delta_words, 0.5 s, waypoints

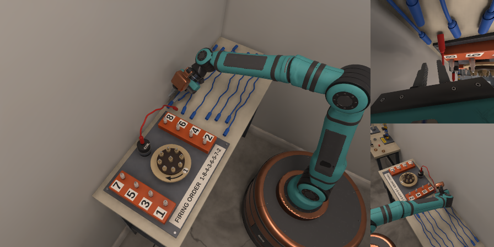R -36 929 734, -66 62 -42, 66 23 -71, 24. Camera 1014, 2 84 54, 100 -2 0

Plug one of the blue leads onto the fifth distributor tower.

R left 14 down 65 away 13 cw 1 tipleft 2
